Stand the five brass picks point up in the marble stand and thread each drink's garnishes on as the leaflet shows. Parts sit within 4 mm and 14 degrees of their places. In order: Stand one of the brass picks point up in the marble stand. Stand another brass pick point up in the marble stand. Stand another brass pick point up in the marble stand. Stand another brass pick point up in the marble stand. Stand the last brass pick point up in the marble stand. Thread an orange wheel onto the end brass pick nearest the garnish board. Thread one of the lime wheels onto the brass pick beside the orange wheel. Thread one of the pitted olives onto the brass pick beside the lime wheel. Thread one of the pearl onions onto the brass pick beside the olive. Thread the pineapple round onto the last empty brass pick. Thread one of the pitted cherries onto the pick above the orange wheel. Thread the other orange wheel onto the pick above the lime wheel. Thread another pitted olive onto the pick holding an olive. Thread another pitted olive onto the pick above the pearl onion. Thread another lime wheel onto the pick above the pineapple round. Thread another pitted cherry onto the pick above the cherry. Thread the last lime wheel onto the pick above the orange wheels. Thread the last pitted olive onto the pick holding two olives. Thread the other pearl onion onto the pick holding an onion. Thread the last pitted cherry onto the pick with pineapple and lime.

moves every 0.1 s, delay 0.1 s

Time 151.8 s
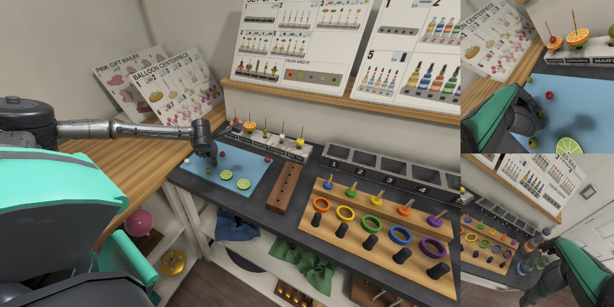C541 R596560273500600501565500576096t515488623i521606624m504606625r487607622l472604602e613552185 L475624380507600502529500404005t515469625i516440626m506457574r490460566l479461559e409541317 E541535

Lm500500497r500500497
Lt501495499m500500497r500500497l500500498
L500498500
L500489500
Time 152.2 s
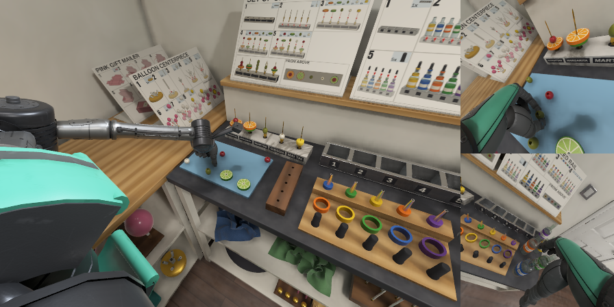C541 R596560273500600501565500576096t515488623i521606624m504606625r487607622l472604602e613552185 L475624380507600502529500404005t515468624i516440626m507456570r490460562l479461556e409541317 E541535

L501478500
L508469503m500500499r500499499l500499499
L517465507
L530467513
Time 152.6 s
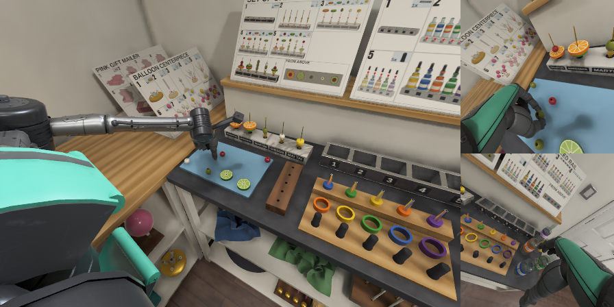C541 R596560273500600501565500576096t515488623i521606624m504606625r487607622l472604602e613552185 L478613382507600502529500404005t515468624i516440626m507456569r490459561l478460555e409540317 E541535

L540470518e530494523
L545472520
L546470521
L546473521
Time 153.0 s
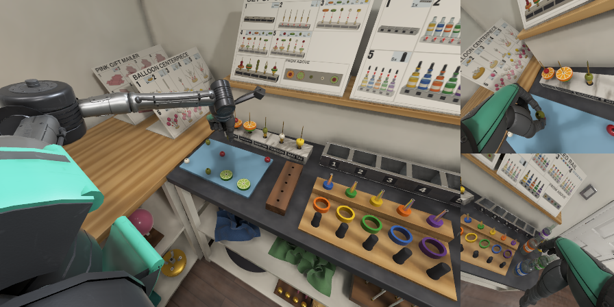C541 R596560273500600501565500576096t515488623i521606624m504606625r487607622l472604602e613552185 L495601390507600502529500404005t515468624i516440626m507456569r490459561l478460555e423537326 E541535

L547475522
L547480524
L545486525e549494512
L537492521e543495508
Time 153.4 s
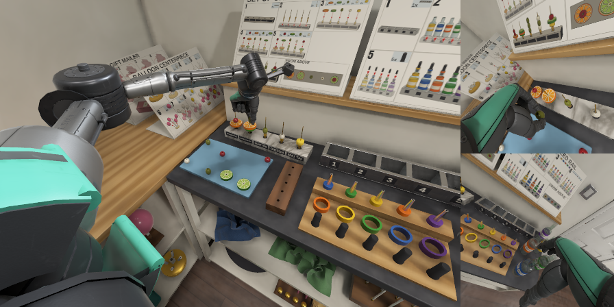C541 R596560273500600501565500576096t515488623i521606624m504606625r487607622l472604602e613552185 L514592400507600501529499404005t515468624i516440626m507456569r490459561l478460555e443535333 E541535

L526496515
L512498508
L503499503
hold
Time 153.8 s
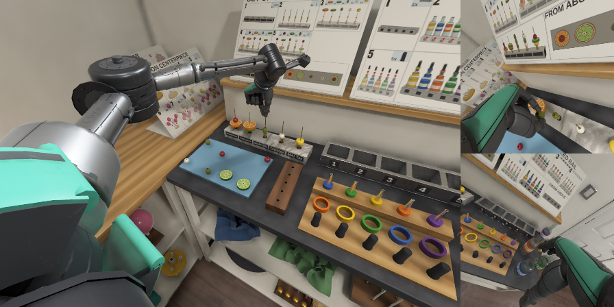C541 R596560273500600501565500576096t515488623i521606624m504606625r487607622l472604602e613552185 L521591404507600502529500404005t515468624i516440626m507456569r490459561l478460555e452535334 E541535

hold
L503502506
L507503511
L506504510
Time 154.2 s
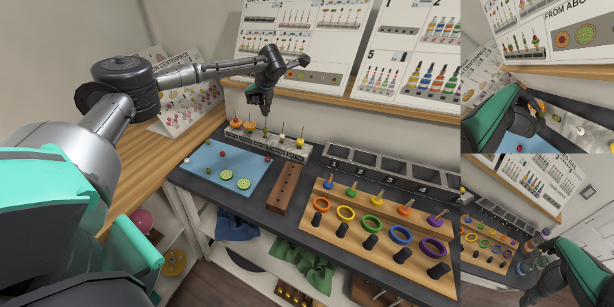C541 R596559273500600501565500576096t515488623i521606624m504606625r487607622l472604602e613552185 L523592406507600502529500404005t515468624i516440626m507456569r490459561l478460555e454535335 E541535

L504505506
L501505502
L500505500
L499507500
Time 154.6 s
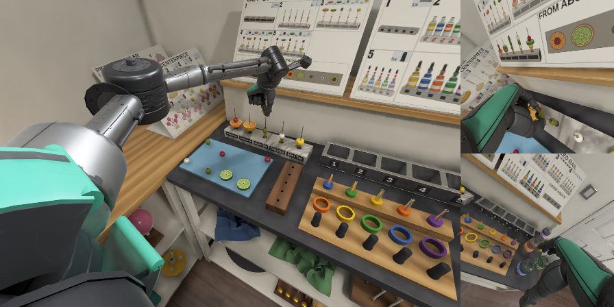C541 R596560273500600501565500576096t515488623i521606624m504606625r487607622l472604602e613552185 L524594407507600502529500404005t515468624i516440626m507456569r490459561l478460555e456536335 E541535

L500510500
L500515500
L500519500
L499520500
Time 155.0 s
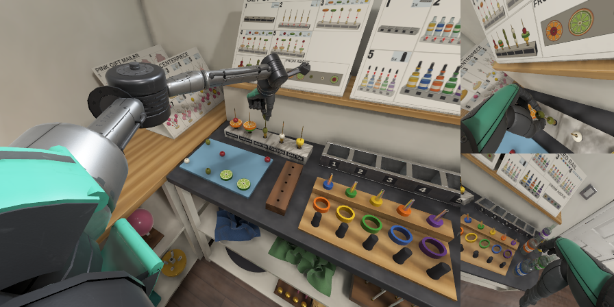C541 R596560273500600501565500576096t515488623i521606624m504606625r487607622l472604602e613552185 L523600408507600502529500404005t515468624i516440626m507456569r490459561l478460555e457539335 E541535

L500520500t500496499i500503499
L500515500t500499500i500501500
L500510500t500501500i500499500
L500504500t500502500i500499500
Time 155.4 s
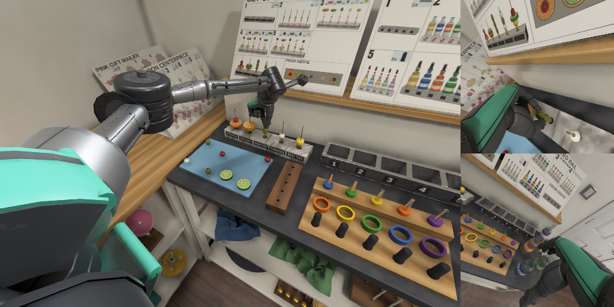C541 R596560273500600501565500576096t515488623i521606624m504606625r487607622l472604602e613552185 L523607408507600502529500404006t515469625i515439626m507456569r490459561l478460555e458542335 E541535

Lt500502500i500498500
Lt500502500i500497500
Lt500504500i499494500m500500501r500500501l500500501
Lt500502500i499496500m500500502r500500502l500501502
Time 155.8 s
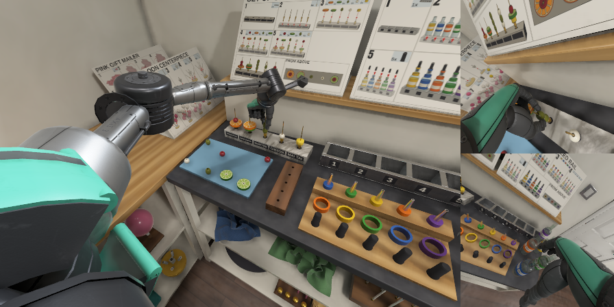C541 R596560273500600501565500576096t515488623i521606624m504606625r487607622l472604602e613552185 L523607408507600502529500404011t515472625i515436626m507456569r490459561l478460555e458542335 E541535

Lr500501504l501501503
Lm500500502r500501503l501501503
L500491499m500500502r500500502e499493500
L499482498t500499500m500500502r500500502l500500502
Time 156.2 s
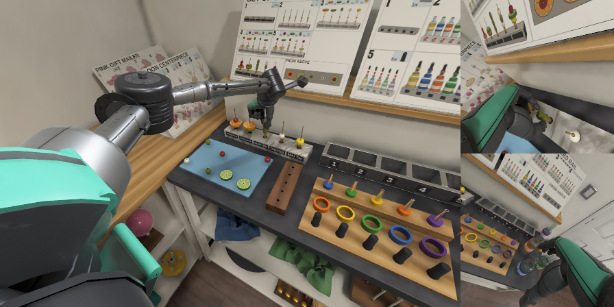C541 R596560273500600501565500576096t515488623i521606624m504606625r487607622l472604602e613552185 L523606407507600502529500404013t515473625i515434626m507457571r490460565l479461558e458541335 E541535

L494479493m499500502
L486484487m499500502
L477488483
L469493482m500500501
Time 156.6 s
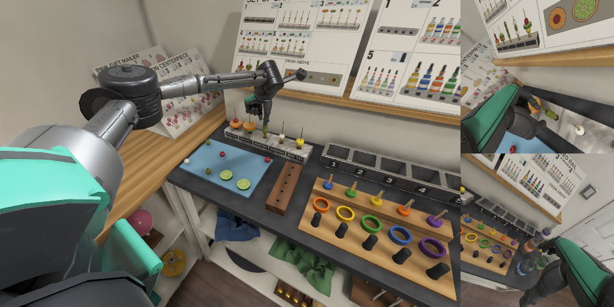C541 R596560273500600501565500576096t515488623i521606624m504606625r487607622l472604602e613552185 L518599403507600502529500404012t515472625i515434626m506457574r490460566l479461560e449538334 E541535

L461501489
L455509499
L450515506
L447517509e465501488
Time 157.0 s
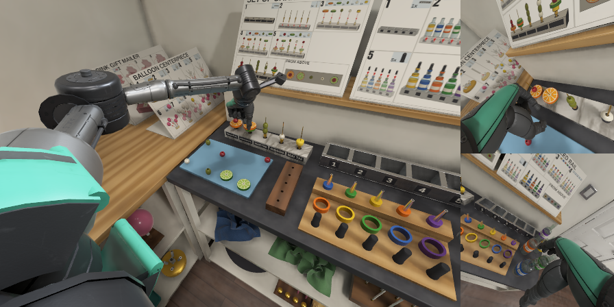C541 R596560273500600501565500576096t515488623i521606624m504606625r487607622l472604602e613552185 L501602401507600502529500404012t515472625i515434626m506457574r490460566l479461560e433539331 E541535

L446517510
L446516510
L447515509
L449515508
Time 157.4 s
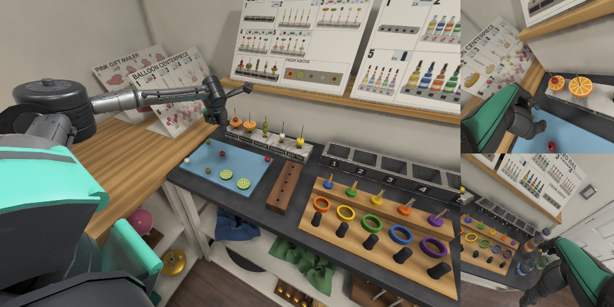C541 R596559273500600501565500576096t515488623i521606624m504606625r487607622l472604602e613552185 L478608405507600502529500404012t515472625i515434626m506457574r490460566l479461560e420539325 E541535

L459513507
L471509505
L485504503
hold
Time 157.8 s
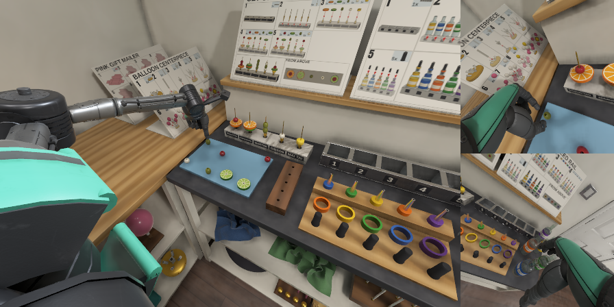C541 R596559273500600501565500576096t515488623i521606624m504606625r487607622l472604602e613552185 L465612407507600502529500404012t515472625i515434626m506457574r490460566l479461560e414540321 E541535

hold
hold
hold
L502508503
L503517505
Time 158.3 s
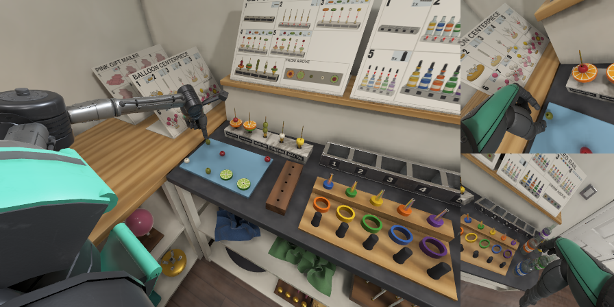C541 R596559273500600501565500576096t515488623i521606624m504606625r487607622l472604602e613552185 L466613408507600502529500404012t515472625i515434626m506457574r490460566l479461560e415540321 E541535

L503522504
L502520503
L500516501
L500511500t500497500i501505500
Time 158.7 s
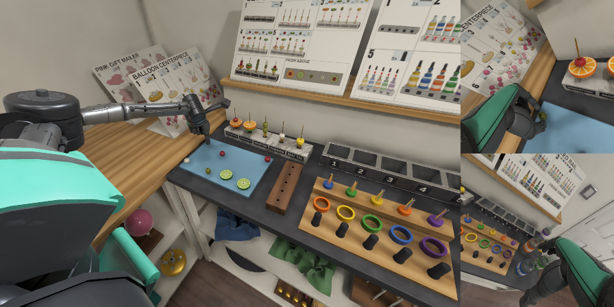C541 R596559273500600501565500576096t515488623i521606624m504606625r487607622l472604602e613552185 L466622409507600502529500404012t515472625i515434626m506457574r490460566l479461560e418542323 E541535

L500507500t500494500i501507500
L500504500i501508500
Lt500495500i501507500
Lt500497499i500505498r500500499l500500499
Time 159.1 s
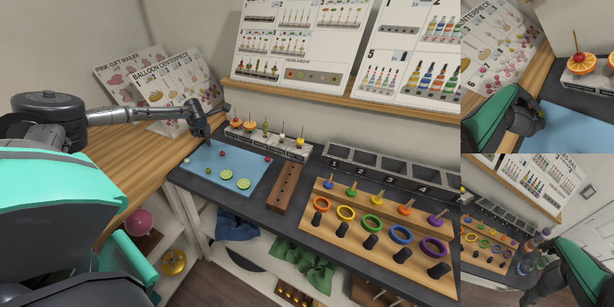C541 R596559273500600501565500576096t515488623i521606624m504606625r487607622l472604602e613552185 L466624409507600502529500404006t515469625i516439627m506457574r490460566l479461560e419543324 E541535

Lt501495498i501506497m500500497r500500498l500500498
L500500500r500500497l501500497
Li501504499m500500497r500500497
Lm500500497l500499498
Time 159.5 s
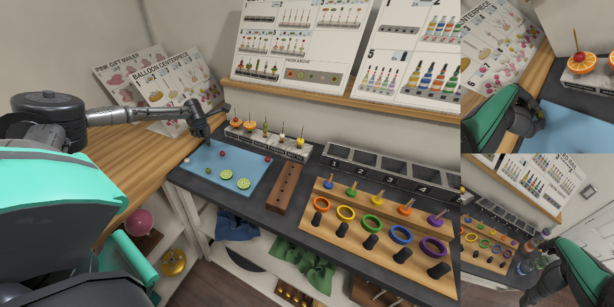C541 R596559273500600501565500576096t515488623i521606624m504606625r487607622l472604602e613552185 L466624409507600502529500404005t515469624i516440625m506457571r490460563l479461557e419543324 E541535

L500498500
L500490500t500496499m500500498r500499498l500499499
L501480499
L507472498
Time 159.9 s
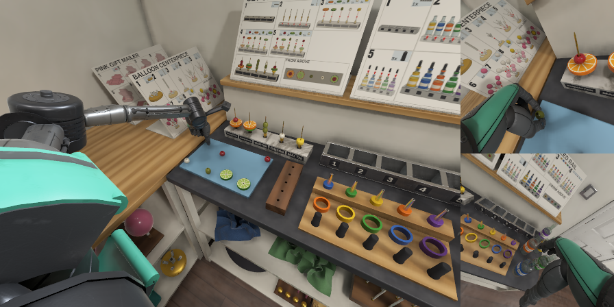C541 R596559273500600501565500576096t515488623i521606624m504606625r487607622l472604602e613552185 L466620409507600502529500404005t515468624i516440626m506456569r490459561l479460556e418542323 E541535

L515470495e499491500
L527473492
L539476489
L546479487
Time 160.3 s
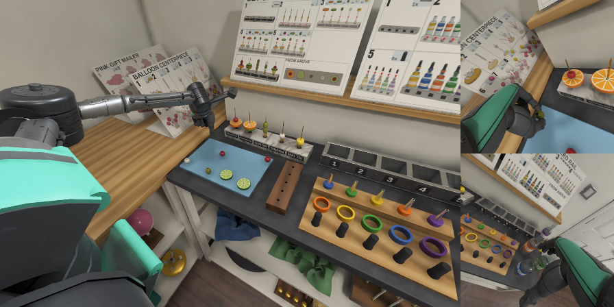C541 R596559273500600501565500576096t515488623i521606624m504606625r487607622l472604602e613552185 L477609406507600502529500404005t515468624i516440626m506456569r490459561l479459555e420539324 E541535

L548479487
L549480486
L549479486
L549479487
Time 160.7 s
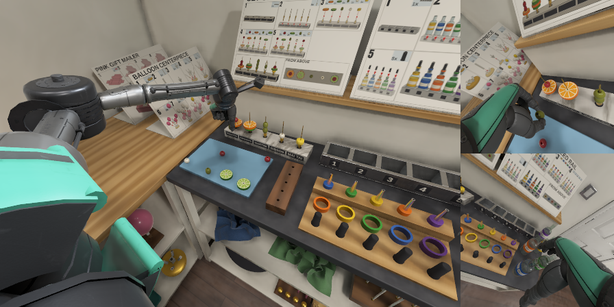C541 R596559273500600501565500576096t515488623i521606624m504606625r487607622l472604602e613552185 L497601401507600502529500404005t515468624i516440626m506456569r490459561l479459555e429538329 E541535

L549480487e533492511
L549483488e537491510
L550485490e539493508
L551489492e542496506
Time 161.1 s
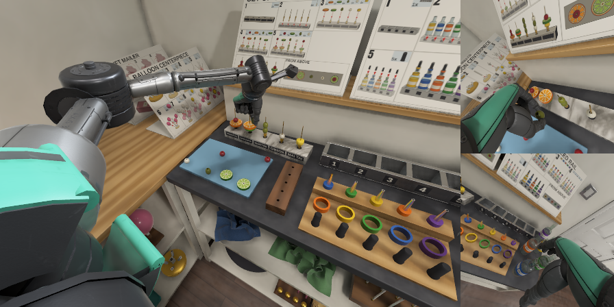C541 R596560273500600501565500576096t515488623i521606624m504606625r487607622l472604602e613552185 L517594396507600502529500404005t515468624i516440626m506456569r490459561l479459555e444535334 E541535

L549493494e543499504
L540496496e538499502
L528498498
L513498499
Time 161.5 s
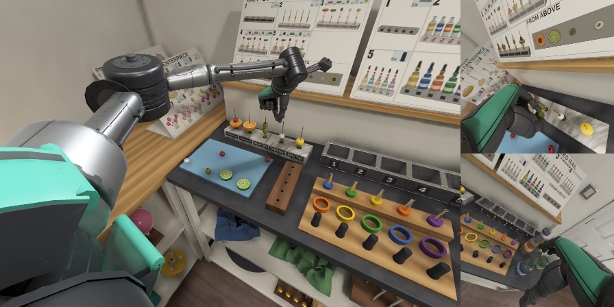C541 R596560273500600501565500576096t515488623i521606624m504606625r487607622l472604602e613552185 L534592394506600502529500404005t515468624i516440626m506456569r490459561l479459555e459534335 E541535

L504499500
hold
hold
L503501505
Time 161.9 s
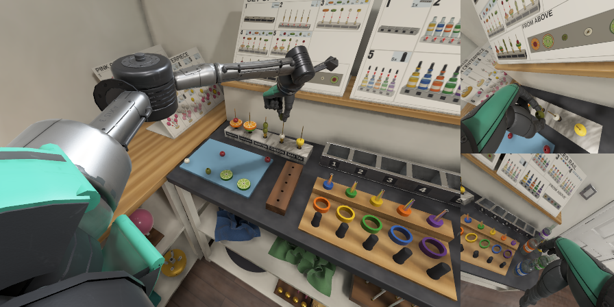C541 R596559273500600501565500576096t515488623i521606624m504606625r487607622l472604602e613552185 L535592394507600502529500404005t515468624i516440626m506456569r490459561l479459555e461535335 E541535

L506502510
L506504510
L503505506t502496499l500500499
L501505502
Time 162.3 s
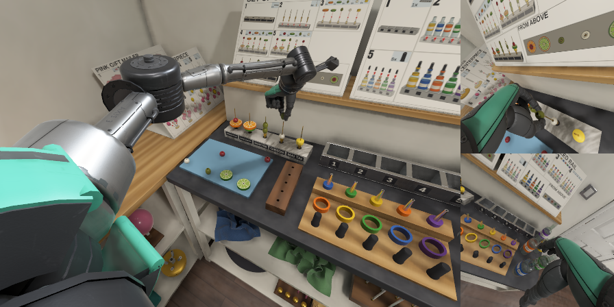C541 R596560273500600501565500576096t515488623i521606624m504606625r487607622l472604602e613552185 L537593398507600502529500404005t515468624i516440626m506456569r490459561l479459555e464536334 E541535

L501505500
L500507500
L500510500
L499516500
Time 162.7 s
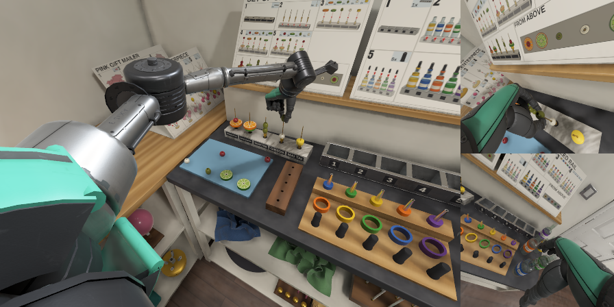C541 R596560273500600501565500576096t515488623i521606624m504606625r487607622l472604602e613552185 L538596398507600502529500404005t516469624i516440626m506456569r490459561l478459555e465537334 E541535

L499521499
L500523499
L500523500t500497499i500503499
L500518500t500499500i500501500
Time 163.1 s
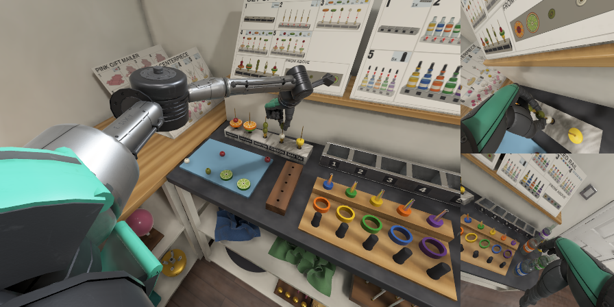C541 R596560273500600501565500576096t515488623i521606624m504606625r487607622l472604602e613552185 L537606398507600502529500404006t516469624i516440626m506456569r490459561l478459555e466541334 E541535

L499512500t500501500i500499500
L499505500t500501500i500499500
Lt500502500i500498500
Lt500502500i500497500
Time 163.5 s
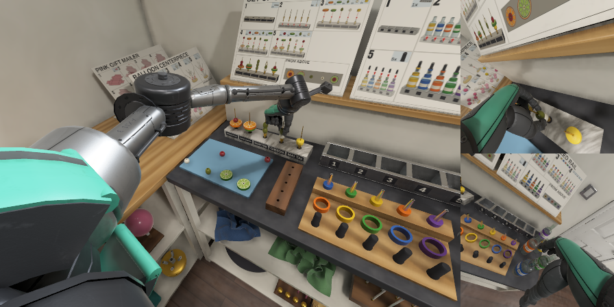C541 R596560273500600501565500576096t515488623i521606624m504606625r487607622l472604602e613552185 L537609398507600502529500404008t516470624i516439626m506456569r490459561l478459555e466543334 E541535

Lt500504500i499496500
Lt500502500i499495500m500500502r500500502l500500502
Lt499501500i499497500m500501503l500501503
L500498500m500501503r500501503l501502503e501496500
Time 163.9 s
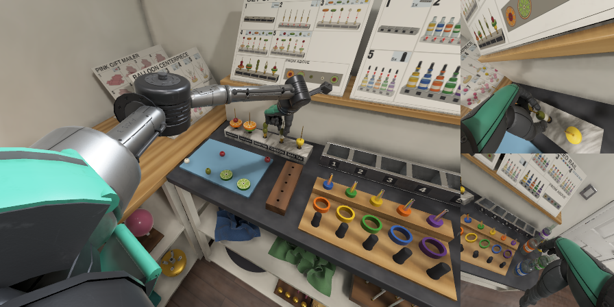C541 R596560273500600501565500576096t515488623i521606624m504606625r487607622l472604602e613552185 L537609398507600502529500404013t516473624i515434626m506457570r490459562l478460556e466543334 E541535

L500491499m500500502r500500502l501501503e500493501
L500483498i500499499m500500502r500500502l500500502e497491501
L495481494t500506500i500494499r500500502
L489482488t500511500i500488500m500499502
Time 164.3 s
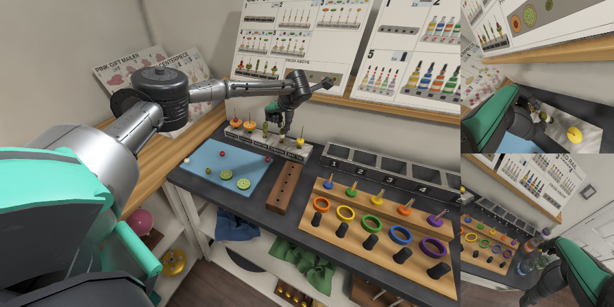C541 R596560273500600501565500576096t515488623i521606624m504606625r487607622l472604602e613552185 L537604397507600502529500404015t515474624i515432625m506457573r490460565l478461559e464539334 E541535

L479488478
L471493469
L467502463t500503500
L468509461e461499496
